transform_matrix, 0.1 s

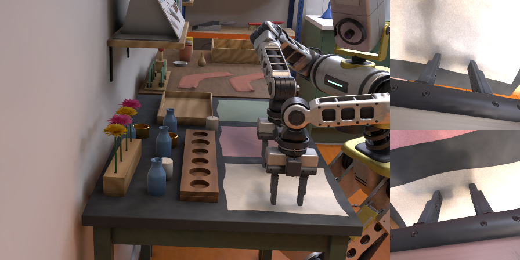R 385 151 822, 0 0 -100, -93 37 0, 50. L 464 347 821, 0 0 -100, -93 37 0, 50. Base. Camera 1039 1246 1352, -34 -88 -33, -94 34 3
right matrix: -0.368 -0.930 -0.003 0.385 -0.930 0.368 0.004 0.151 -0.002 0.004 -1.000 0.822; gripper: 0.050
left matrix: -0.369 -0.929 0.001 0.464 -0.929 0.369 0.000 0.347 0.000 -0.001 -1.000 0.821; gripper: 0.050
base: 0.000 0.000 0.000

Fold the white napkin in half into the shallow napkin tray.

right matrix: -0.368 -0.930 -0.002 0.385 -0.930 0.368 0.004 0.151 -0.003 0.004 -1.000 0.813
left matrix: -0.369 -0.929 0.003 0.464 -0.929 0.369 -0.001 0.347 0.000 -0.003 -1.000 0.812
